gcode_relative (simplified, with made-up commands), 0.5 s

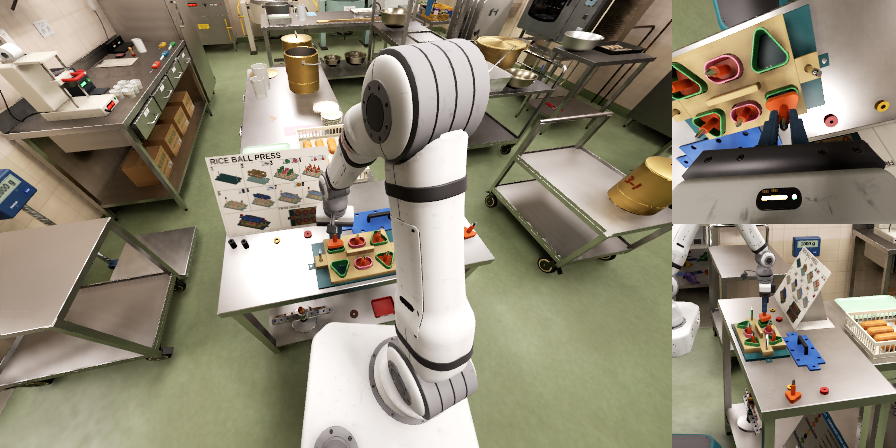R 448 180 112, 0 0 -100, -4 100 0, 15. Camera -1 154 735, 62 3 -78, 5 -100 0

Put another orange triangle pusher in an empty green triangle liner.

G91 G1 X1.4 Y-1.2 Z-14.9 A0.1 B0.1 C1.5 S11.0
